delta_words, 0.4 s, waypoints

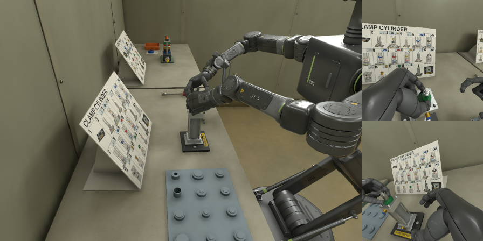R 90 468 971, 7 53 -85, -100 0 -9, 60, tips 15 10 125, 24 84 125, 7 85 125, -9 40 66, -21 39 59. L 67 436 816, -4 73 68, 100 -2 8, 9, tips 16 -29 124, 17 -62 125, 6 -44 74, -10 -40 66, -22 -39 60. Base. Camera 614, 1 53 85, 100 -2 0

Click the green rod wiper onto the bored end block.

R left 2 down 1 tipaway 0 open 1t500500500i500500500m500500500r500500500l499500500 L right 1 up 1 away 1 tipnear 1 tipright 1 open 13t498506500i495482501m500500500r500500500l500501499 B500500500
